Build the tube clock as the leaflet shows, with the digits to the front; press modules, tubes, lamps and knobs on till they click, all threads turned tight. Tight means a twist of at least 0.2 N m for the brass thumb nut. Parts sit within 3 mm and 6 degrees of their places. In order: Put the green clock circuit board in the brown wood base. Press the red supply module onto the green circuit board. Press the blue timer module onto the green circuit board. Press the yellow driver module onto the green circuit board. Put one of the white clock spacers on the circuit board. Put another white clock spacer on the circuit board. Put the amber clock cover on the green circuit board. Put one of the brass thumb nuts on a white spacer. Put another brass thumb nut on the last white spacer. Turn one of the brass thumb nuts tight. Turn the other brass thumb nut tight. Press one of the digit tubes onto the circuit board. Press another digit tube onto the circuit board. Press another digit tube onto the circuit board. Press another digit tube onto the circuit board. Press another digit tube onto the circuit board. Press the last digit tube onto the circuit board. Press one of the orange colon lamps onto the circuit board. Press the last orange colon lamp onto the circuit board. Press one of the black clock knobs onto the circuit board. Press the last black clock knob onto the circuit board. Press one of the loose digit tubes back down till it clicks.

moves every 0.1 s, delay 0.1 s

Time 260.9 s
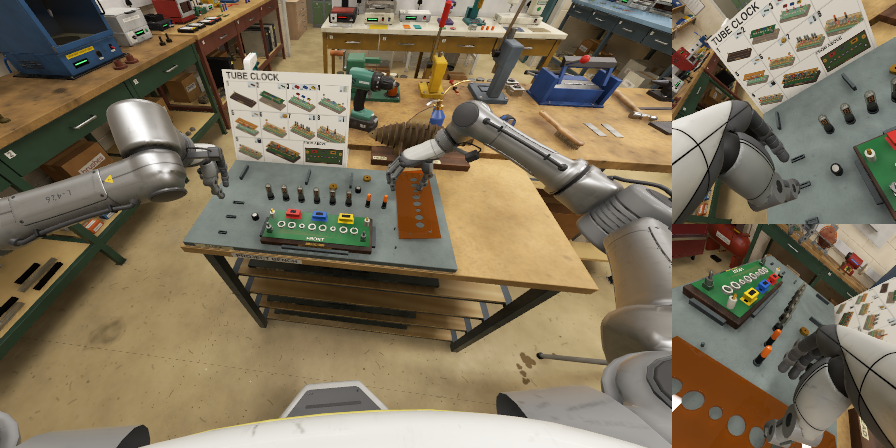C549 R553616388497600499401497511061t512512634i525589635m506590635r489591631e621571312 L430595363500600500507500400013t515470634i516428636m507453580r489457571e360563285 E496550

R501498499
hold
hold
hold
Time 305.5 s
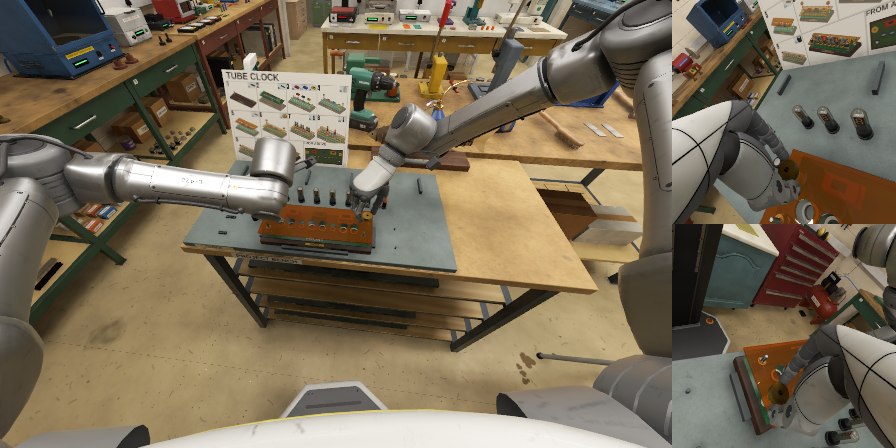C549 R520614357500600500417500444015t515529634i517573636m507547580r489543571e591512329 L455614365500600500570500428015t515471634i517427636m507452580r489457571e390551317 E496550

R500500499500504500500i499499500e505507500 L500500499500504500500t500499500i499502500
R501500499500511500500t501504500i500496500e512507497 L500500499500511500500i500501500
R501500498500528500500t501507498i501492498 L500500499500528500500t501491498i501509498m500501499r500500499
R500499499501545500500t500500501i500498500 L500499498500546500500t500499500i500502500m500501500r500500501e466488476
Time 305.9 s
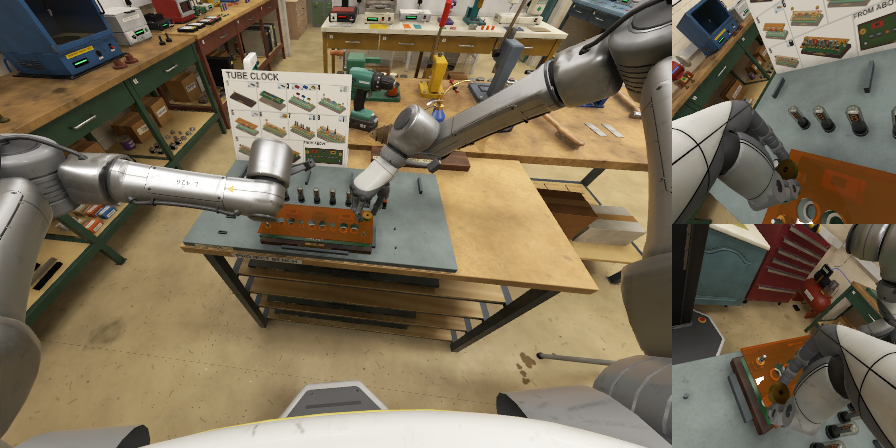C549 R520614357500600500411500454012t515531634i517571636m507547580r489543571e594513328 L455614365500600500561500421013t515470634i517429636m507453580r489457571e388551316 E496550

R500499498501555500500t500501500i500496499 L499498497500555499500t500496499i500504499r500500501
R500498498501558500500t501515496i502484495m500500498r500500498 L498498498500558499500t501483495i502516495m500500498r500499498
R500498499501558501500t503528490i505473489m500500496r500500497 L498499499500558499500t503472490i505528489m500500496r500500497e468483469
R500499500501557501500t503530488i505471487r500500497 L499499499500557499500t503471488i506531486r500500497
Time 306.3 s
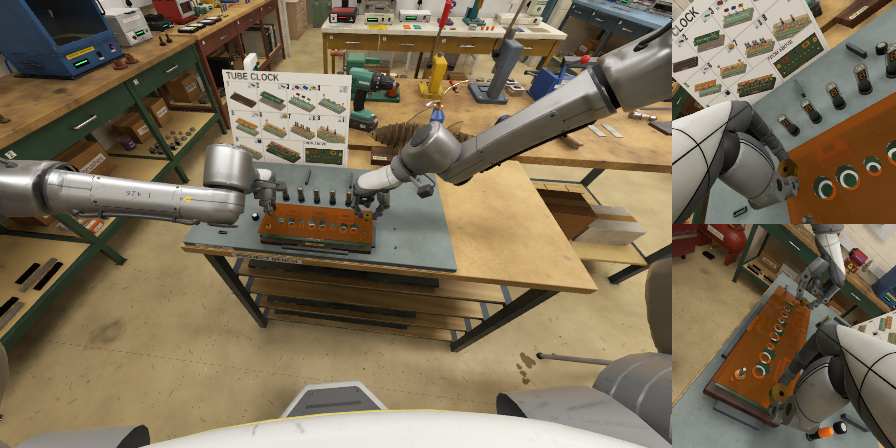C549 R520614357500600500404501529009t516532634i517567635m507547579r489543570e603508322 L455614365499600499488499401008t516466633i517431635m507453579r489456570e374546306 E496550

R500498499501552501500t503531487m500500497r500500497e494498502 L500499499500552498500t503471489i503530487m500500497r500500497
R500498498501546500500t504532487i501472487m500500497r500500497e496511507 L501499498500547498500t503470488m500500497r500500497e502463498
R501499498500541499500t504530488i503473488m500500497r500500497e499521510 L500499499500542498500t503473490i504526489m500500497r500500497
R501499498500536499500t503527490i503477491m500500497r500501497 L499499500500536499500t502478493i502522492m500500497r500499497
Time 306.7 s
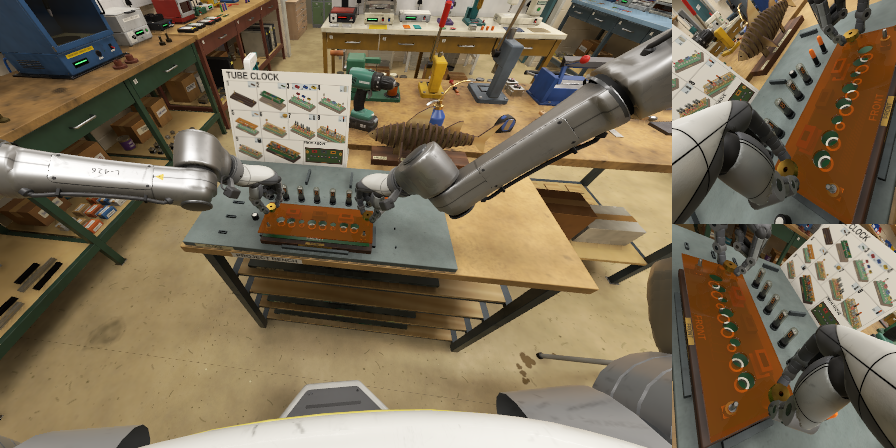C549 R520614357499600500446500584008t516533634i517566634m507548574r489543566e603507322 L455614365499600500426499433007t516466634i519432635m507453574r489456566e369534299 E496550

R501499498501533499500t502521493i503481493m500500497r500501497 L500498500500531500500t502483495i498517494m500500497r500499497e517481513
R500498499501531499500t501515496i502487496m500500497r500501497 L501498499500529500500t502480493i497520492m500500497r500499497e507512510
R500499499500536499500t501509497i501490497m500500497 L500499500500536500500t502484495i501515495m500500497e502542511
R500499500500546500500t501505499i501495499m500501497r500501498 L499499500499547500500t502489497i502511497m500499498r500499498
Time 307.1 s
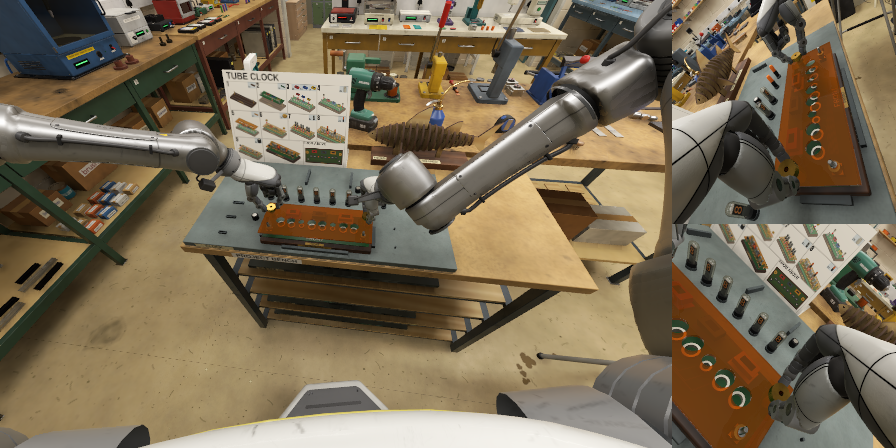C549 R520614358499600500491500600009t516532634i517567635m507548570r489545562e597511327 L455614365499600501404500472008t516466634i516432635m507453570r489455562e374526303 E496550

R500499500500554499500t500503499i500497499m500501499r500502500 L500499500499555500500t501492498i501509498m500499498
R500499499500557499500t501507498i501494498m500500501r500501501e447501517 L501498500499558500500t501494499i501509498m500498499r500498499
R500499498500545499500t501512497i501491497m500500501 L502498499499546500500i501508498
R500498498500523499500t502519494i502485495 L502498499499524500500t501495499i501507498
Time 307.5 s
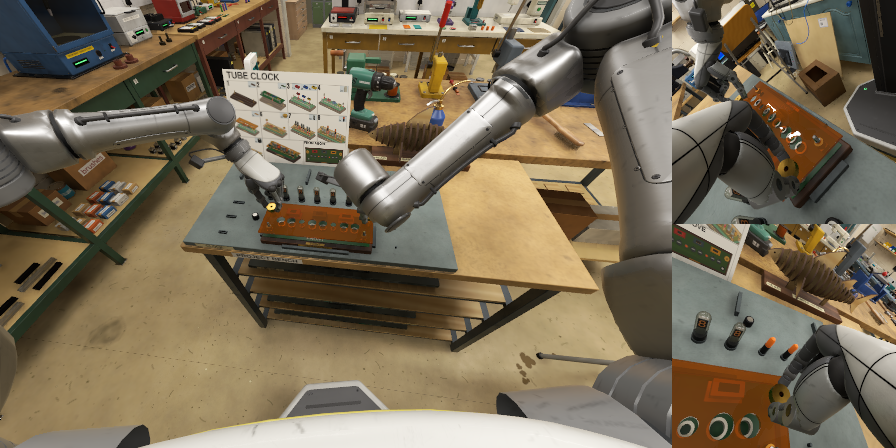C549 R521614357499600500561501579010t515531634i517568635m507548569r489546562e580512333 L455614365501600501411500546010t516467634i516431636m507451568r489453560e381541311 E496550

R500498498t503527491i504476491r500500499 Lt501496499i501505499m500500501r500501501
Rt503529489i505472489m500500499 Lt501497499i500503499m500501503r500501502
Rt502521493i504479492r500501499 Lt501497499m500501504r500502503
Rt501512497i502487496m500501498r500501498 Lt501496499r500501503
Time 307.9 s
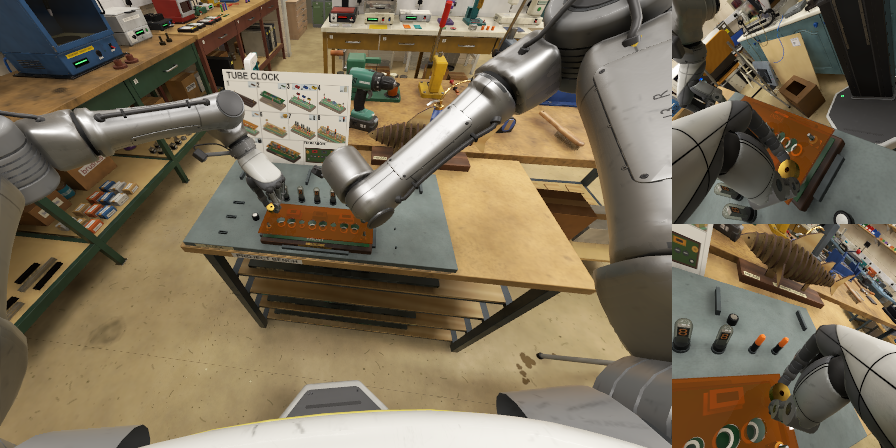C549 R521614357500600500569500572008t516534634i517568635m507548569r489546561e575512334 L455614365501600500417501556011t515468634i516431635m507452570r489454562e386543315 E496550

Rt500507498i500492498 L500499499t502492498i501507498
R501498499t500505498i500494498 Lt502486496i502513496
Rt500504499i500495499m500499501r500499501 Lt503482495i503517495m500500499r500499498
Rt500503499i500496499m500499503r500499503 Lt502488497i502512497m500499497
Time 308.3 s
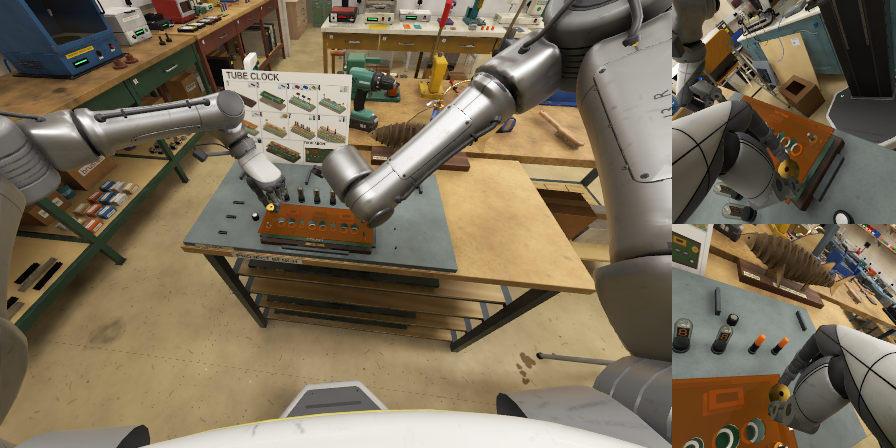C549 R521614357500600500569500572010t516532634i516568635m507549567r489547559e575511334 L455614365501600500417501556009t516467634i516432635m507452572r489455564e386543315 E496550

Rt501506498i501494498 Lt501491498i501509498r500499497
Rm500500501r500500501 Lt501492498i501508498
Rt501506499i501494499 Lt501494498i501506498
R501497499500497500500t500502500i500498500 L501499499500496501500t500498499i500502499r500500501
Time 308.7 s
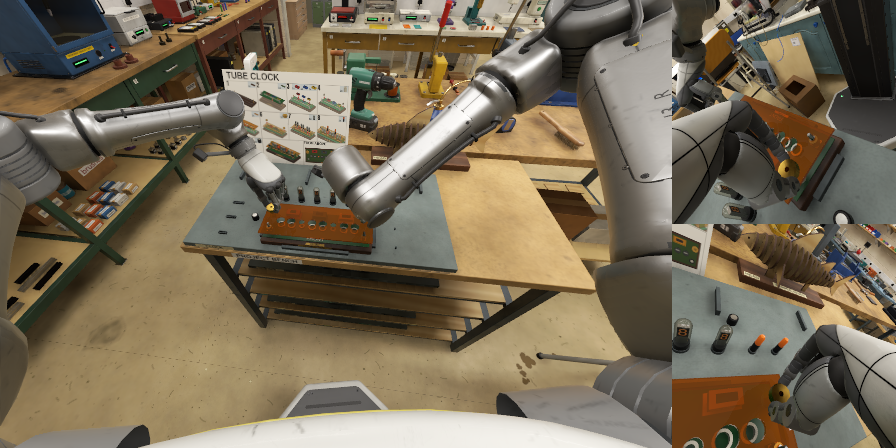C549 R521614357500600500569500572010t516532633i517568635m507548569r489546562e575511334 L455614365500600500417501556010t516467634i517432635m507451569r489454561e386543315 E496550

R501497498500490500500t500499500i500501500 L501498499500489501500t500500499i501500500m500500501
R501498499500472500500t500499500e521498494 L500498499501472500500t500501500i500499500
R501499499500455500500t500499500i500501500 L500499499501455500500e472485477
R501499498500448500500t500499500i500501500 L500499499501448500500t500501500i500499500
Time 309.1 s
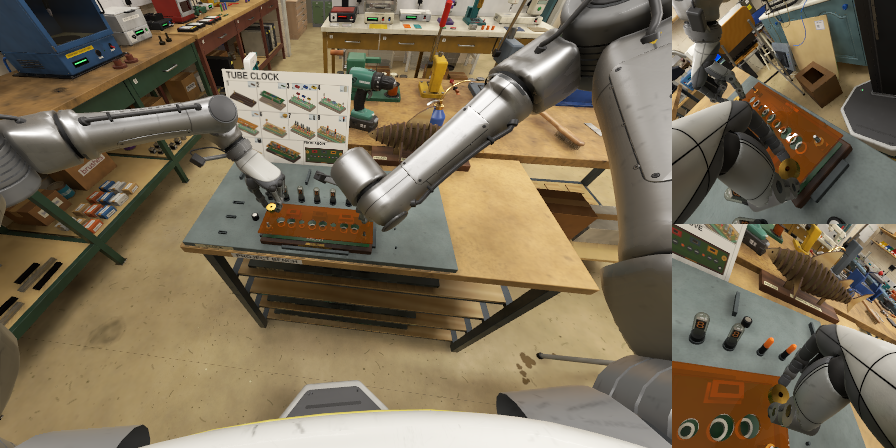C549 R521613357500600500548500588012t515530634i517570635m507548569r489546562e578510333 L455614365499600500405499531012t515469634i517429635m507451570r489454562e382542312 E496550

R502499498500448501500t500499500i500501500e551505483 L500498499501448500500t500501500i500499500e480469478
R502500499500454501500i500501500 L501499499501454499500e490467485
R502499499500461501500t500501500 L501499499501462499500
R501500499500466501500t500500501i500501500m500501503r500498504e529503486 L501499498501467499500m500501501r500501501e496489493
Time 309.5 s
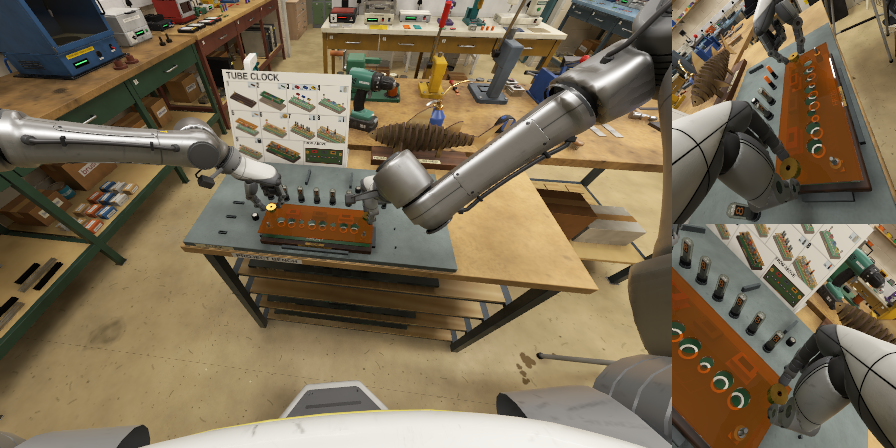C549 R520613357501600500481500598014t515529634i517571635m507548569r489546562e596511327 L455614366499600499407499464014t515470634i517428636m507451570r489454562e373530303 E496550

R500499500500466502500t500499500m500500505r500498507 L501499497501467499500t500501501m500501505r500502505
R500499500500461502500t500499500m500500505r500498507 L501500496501462499500m499501507r500502507
R500499499500456501500m500501504e511493490 L500500498501456500500t500501500m500500502
R501499499500450501500m500498504r500500502 L500499500501449500500m500500502
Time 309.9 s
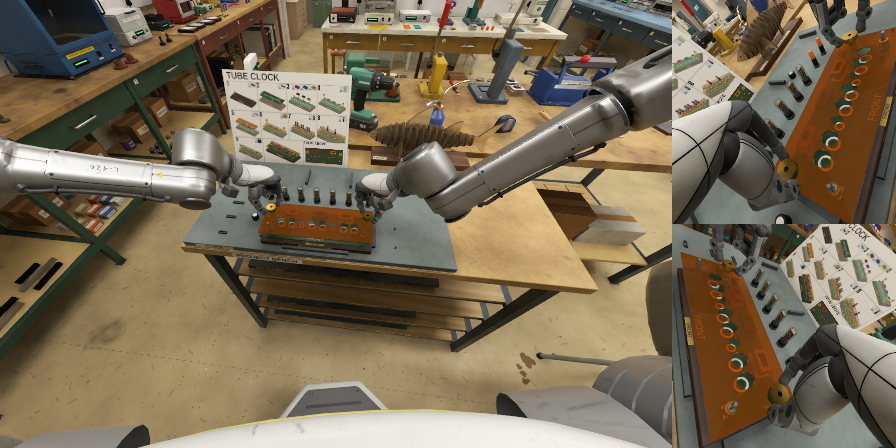C549 R521613357501600500435500576015t515529634i517572635m507548574r489543569e607511321 L455614365499600499436499423014t515471634i517428636m507453575r489456568e370532299 E496550

R501499500499446500500m500498504r500500502 L501499500501445500500m500500502r500500501e514528518
R500499500499443500500m499499504 L501500500501443500500m500501504r500500502
R499498500499442501500e466495517 L501500500501443501500m500500502e536515534
R499498500499442501500e476515520 L500499500501443501500m500500502
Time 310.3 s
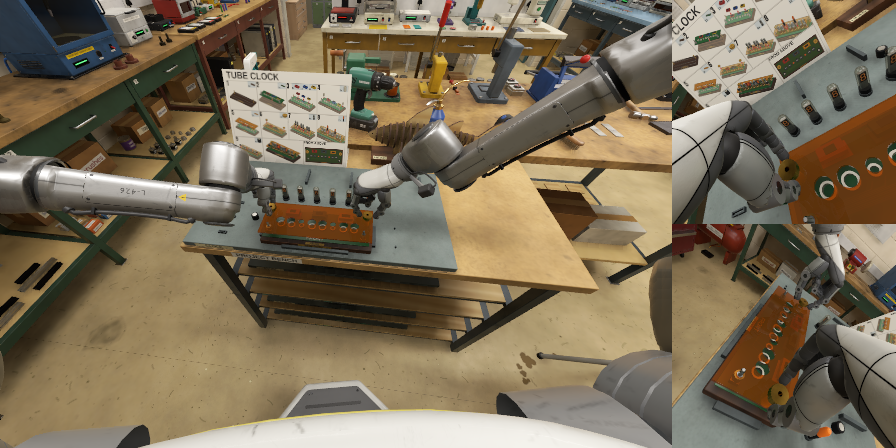C549 R520613357500600501400500509014t515529634i517572635m507547579r489543571e601504321 L455613365501600499509499400015t515471634i517428636m507453578r489456570e373544305 E496550

R501499499499443500500e480531523 L501499499500443502500m499500502
R503501499499459499500e487529517 L501499498500459502500
R502500499499481499500i499500500 L501499498499481503500
L500499497499495502500
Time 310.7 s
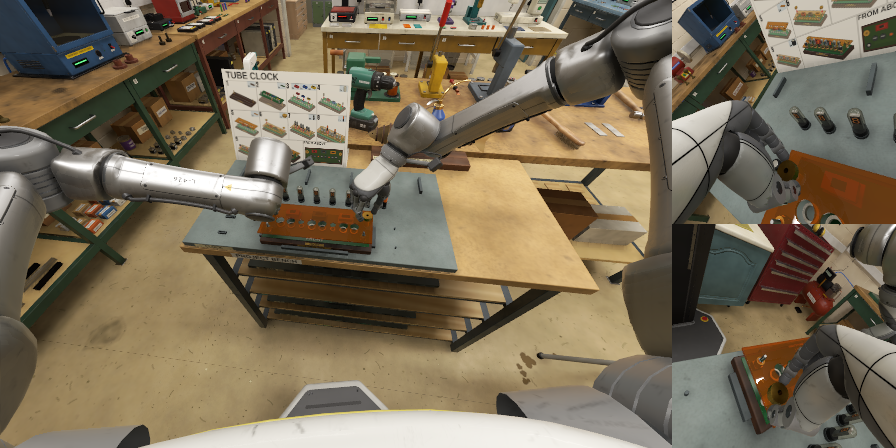C549 R520613357499600501416500445015t515528634i517573635m506547580r489543571e593512328 L455613365501600501568500427015t515471634i517428636m506453580r489456571e388548316 E496550

Li499500500
R500499499 L499499498
hold
hold
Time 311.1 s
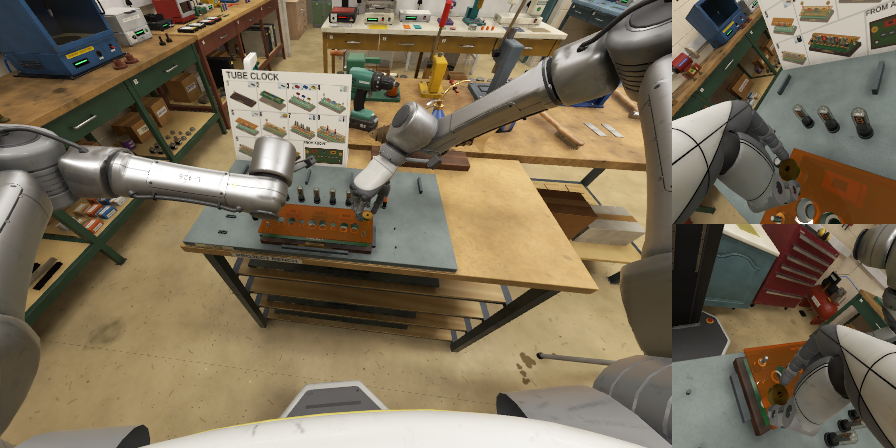C549 R521613357500600500417500444015t515528634i516573636m506547580r489543571e593513329 L455613365500600500569500428015t515471634i516427636m506453580r489456571e390548318 E496550

R500501499
L499499499
hold
hold
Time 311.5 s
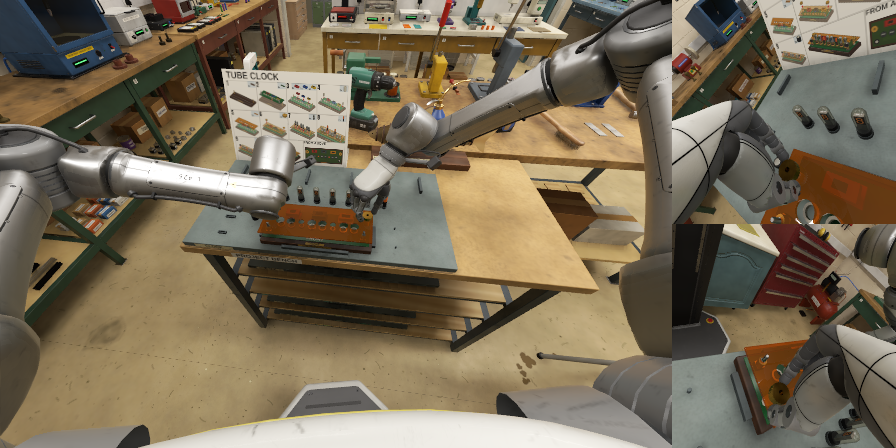C549 R521613357500600500417500444015t515528634i516573636m506547580r489543571e593513329 L455613365500600500569500428015t515471634i516427636m506453580r489456571e390548317 E496550

hold
R500500499500504500500t500502500i500497500 L500499499500504500500t500499501i500503500
R500500499500511500500t500503499i500497499e511507498 L500500499500511500500t500500501i500502499
R500500499500528500500t501514497i502486497m500500498r500500498 L500500498500528500500t500491498i501510497m500500499r500500499
R500499499500546500500t502524492i504476491m501500496r500500497 L500500498500545499500t502479494i503521494m500500497r500500497e466491476
